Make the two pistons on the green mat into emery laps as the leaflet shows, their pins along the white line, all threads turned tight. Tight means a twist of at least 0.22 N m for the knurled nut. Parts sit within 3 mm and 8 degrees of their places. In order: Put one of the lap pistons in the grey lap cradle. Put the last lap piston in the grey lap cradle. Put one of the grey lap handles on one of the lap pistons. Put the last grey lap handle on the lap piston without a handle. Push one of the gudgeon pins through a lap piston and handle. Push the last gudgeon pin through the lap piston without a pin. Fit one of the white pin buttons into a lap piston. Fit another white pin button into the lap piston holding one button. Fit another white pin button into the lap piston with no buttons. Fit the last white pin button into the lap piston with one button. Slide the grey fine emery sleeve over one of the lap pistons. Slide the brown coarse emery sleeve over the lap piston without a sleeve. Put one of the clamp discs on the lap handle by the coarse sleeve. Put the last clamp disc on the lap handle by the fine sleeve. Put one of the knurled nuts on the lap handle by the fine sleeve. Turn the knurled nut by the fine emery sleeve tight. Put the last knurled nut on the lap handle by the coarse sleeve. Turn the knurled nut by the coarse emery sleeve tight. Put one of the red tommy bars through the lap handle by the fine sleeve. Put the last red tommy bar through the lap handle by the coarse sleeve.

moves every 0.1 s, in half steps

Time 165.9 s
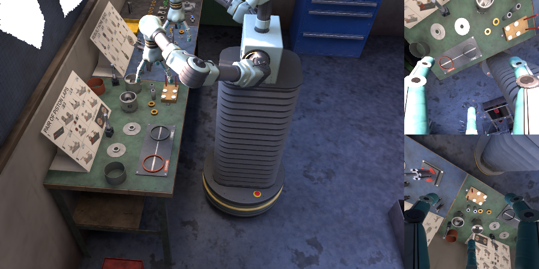C548 R473759660500600500492500400129t500427647i563536647m437536647e500718723 L455754570500600500500500600142t500582647i571459647m429459647e499710519

Rt500509499i491495499m509495499 L578498398500444500500
Rt500506500i492496500m508496500 L597498387500436500500
Rt500505500i496498500m504498500 L610498392500436500500
Rt500500501i497498501m503498501 L622498405500440500500
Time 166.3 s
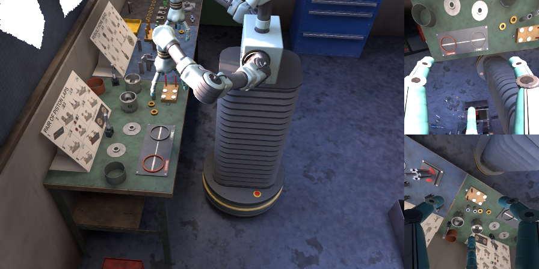C548 R473759660500600500492500400112t500435647i555532647m445532647e500718723 L470754551500600500465499594142t500582647i571459647m429459647e512714502

Rt500508501i483490500m517490500 L629498419500444500500
Rt500502500i499499500m501499500 L627498428500450498500
Rt500503500i497498500m503498500 L617496439498456498500
Rt500499499i508504499m492504499 L594496452498466498500
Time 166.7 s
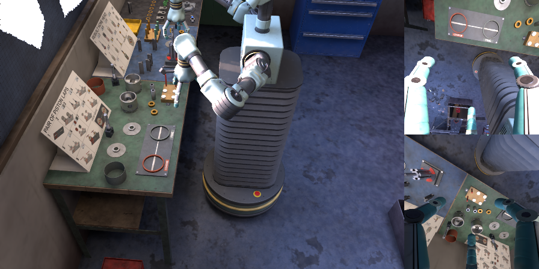C548 R473759660500600500492500400100t500439647i549528647m451528647e500718723 L490754539499600501440499580142t500582647i571459647m429459647e529721489

Ri505503499m495503499 L568498467498476498500
L541498482500486498500
hold
hold
